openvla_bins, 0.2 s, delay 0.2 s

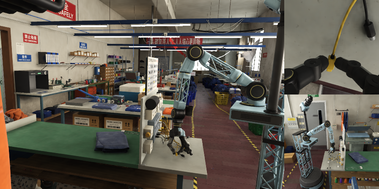R 252 421 1490, -6 99 -12, 99 7 10, 9, tips 0 -17 175, 30 99 175, 0 15 177, -30 100 175. Base. Camera 702, 3 -99 -15

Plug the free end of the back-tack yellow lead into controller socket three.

128 128 128 128 128 128 0 128 128 128 128 126 129 128 128 128 128 126 129 128 128 128
